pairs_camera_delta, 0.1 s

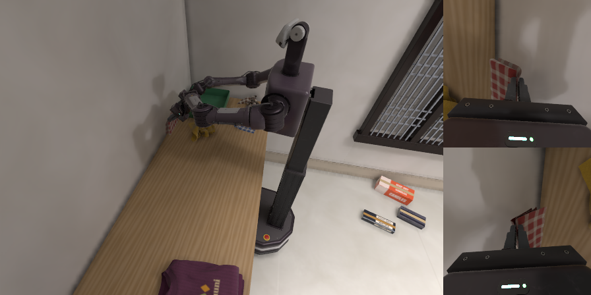R -302 -282 1558, -76 45 47, 64 62 45, 4. L -329 -181 1454, -74 36 57, -65 -62 -45, 4. Base. Camera 1145, 2 -71 -70

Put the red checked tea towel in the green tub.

R: position x=+0 y=-2 z=+4 rotation rx=-0.1 ry=-0.1 rz=+0.0 grip=-4 | L: position x=+0 y=-2 z=+3 rotation rx=-0.2 ry=-0.1 rz=+0.0 grip=-1 | base forward=+7 left=-30 turn_left=-1.2
